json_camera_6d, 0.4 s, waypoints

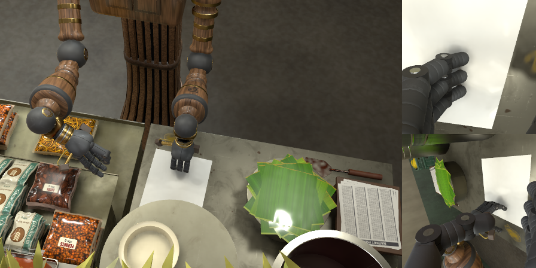R -264 85 1319, 76 52 39, -57 24 79, 39, tips 0 17 124, 23 74 147, 0 74 147, -23 74 147. L -69 106 1588, -9 56 82, 20 -80 57, 90, tips 0 98 131, 23 -9 147, 0 -10 146, -23 -9 146. Camera 2410, 7 -48 -87
{"right": {"position": [-0.264, 0.085, 1.319], "rotation": [-0.316, 0.818, -0.480, -0.569, 0.241, 0.786], "gripper": 0.039, "thumb": [0.000, 0.017, 0.124], "index": [0.023, 0.074, 0.147], "middle": [0.000, 0.074, 0.147], "ring": [-0.023, 0.074, 0.147]}, "left": {"position": [-0.069, 0.106, 1.588], "rotation": [-0.976, -0.216, 0.037, 0.198, -0.798, 0.568], "gripper": 0.090, "thumb": [0.000, 0.098, 0.131], "index": [0.023, -0.009, 0.147], "middle": [0.000, -0.010, 0.146], "ring": [-0.023, -0.009, 0.146]}}

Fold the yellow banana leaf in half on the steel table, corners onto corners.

{"right": {"position": [-0.263, 0.085, 1.319], "rotation": [-0.316, 0.818, -0.480, -0.570, 0.241, 0.786], "gripper": 0.040, "thumb": [0.000, 0.017, 0.123], "index": [0.023, 0.074, 0.147], "middle": [0.000, 0.074, 0.147], "ring": [-0.023, 0.074, 0.147]}, "left": {"position": [-0.069, -0.016, 1.673], "rotation": [-0.987, -0.163, 0.013, 0.108, -0.594, 0.797], "gripper": 0.090, "thumb": [0.000, 0.099, 0.131], "index": [0.023, -0.010, 0.146], "middle": [0.000, -0.009, 0.147], "ring": [-0.023, -0.009, 0.146]}}
